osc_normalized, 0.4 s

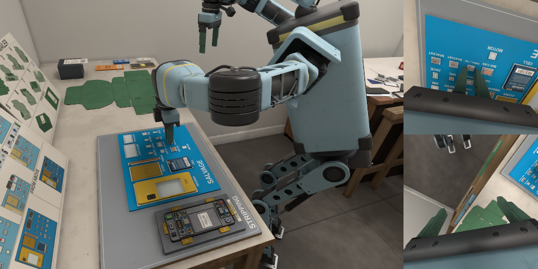R 425 77 271, 0 0 -100, 0 100 0, 110. L 413 403 39, -1 -3 -100, -71 71 -1, 16. Base. Camera 50 990 518, 32 -77 -56, -91 -42 5

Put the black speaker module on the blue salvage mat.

[0.000, 0.000, 0.000, 0.000, 0.000, 0.000, -1.00, -0.294, 0.234, 0.105, 0.020, 0.002, 0.001, 0.55, 0.000, 0.000, 0.000]
